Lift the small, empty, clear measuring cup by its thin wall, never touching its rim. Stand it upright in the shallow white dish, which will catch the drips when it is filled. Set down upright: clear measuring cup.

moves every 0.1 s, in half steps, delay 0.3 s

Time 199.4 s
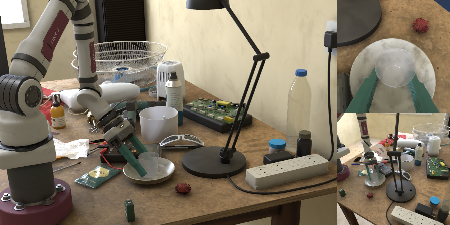C520 R483645523559576474460500408046

hold
hold
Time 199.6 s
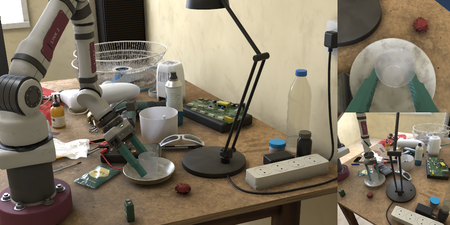C520 R483645523559576475460500408047

hold
R496494502
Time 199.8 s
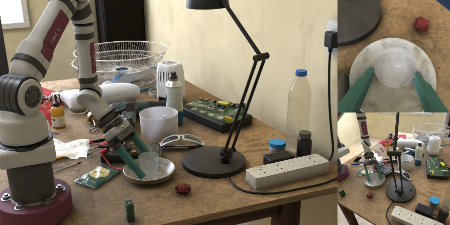C520 R483646523559577475460500408064

R490486503
R481472509500500500516
R471454514
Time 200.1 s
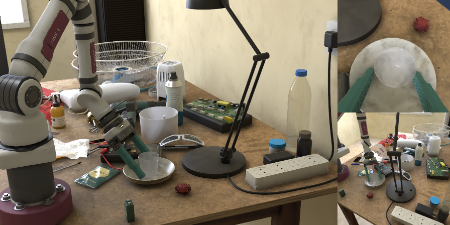C520 R483646523559577475460500408064

R465438516
R465430516
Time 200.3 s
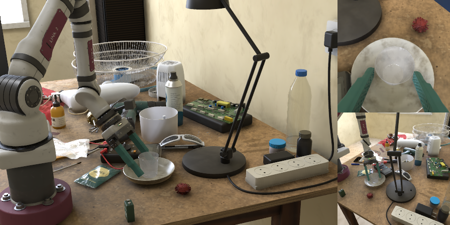C520 R481644523559577475460500408064

R471426514
R479424511498500500500
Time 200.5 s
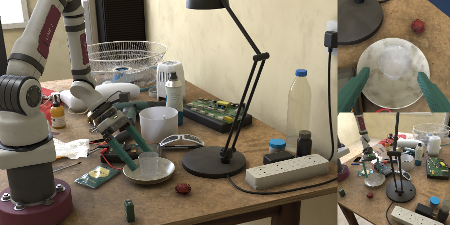C520 R478638525559577475461501408080

R488434505
R494454502
